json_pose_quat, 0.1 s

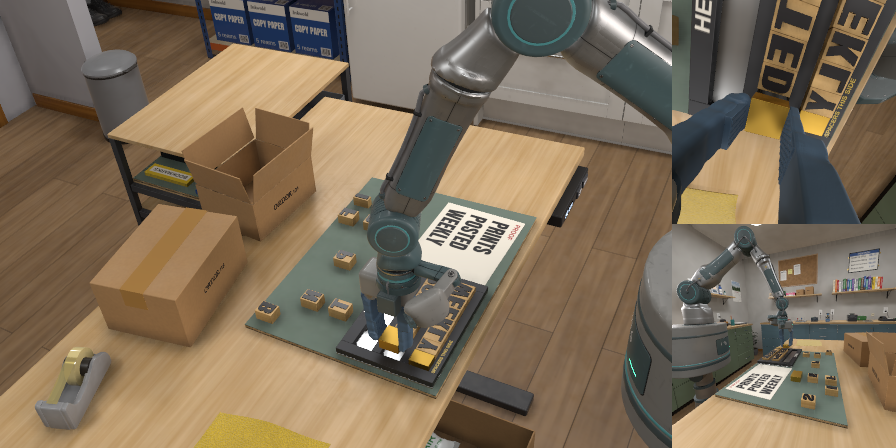R 529 26 58, 0 0 -100, -95 30 0, 35. Base. Camera 362 856 982, 23 -75 -62, -97 -21 -10
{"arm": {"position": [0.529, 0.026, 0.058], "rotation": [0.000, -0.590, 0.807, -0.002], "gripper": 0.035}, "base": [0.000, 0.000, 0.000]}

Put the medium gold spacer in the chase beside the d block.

{"arm": {"position": [0.528, 0.025, 0.048], "gripper": 0.025}}
